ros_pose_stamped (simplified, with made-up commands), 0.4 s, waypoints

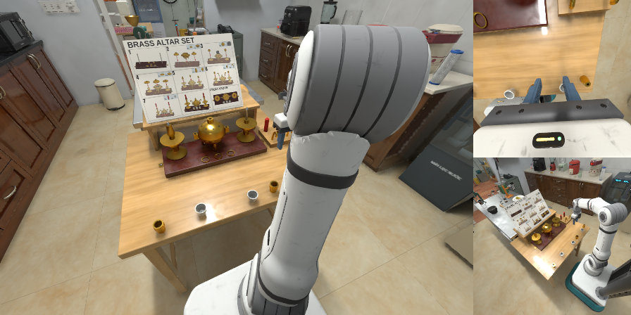R 407 -250 132, 0 1 -100, -3 -100 -1, 43. Base. Head -23 43. Camera 0 118 550, 67 -29 -68, -39 -92 0
pose: {position: {x: 0.4066, y: -0.2501, z: 0.1324}, orientation: {x: -1.000, y: 0.016, z: -0.001, w: 0.003}}
gripper: {position: 0.0426}
base: {forward: 0.0000, left: 0.0000, turn_left: 0.000}
head: {pan: -0.402, tilt: 0.751}

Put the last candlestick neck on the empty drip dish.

pose: {position: {x: 0.3408, y: -0.3574, z: 0.0771}, orientation: {x: -1.000, y: 0.017, z: 0.000, w: 0.000}}
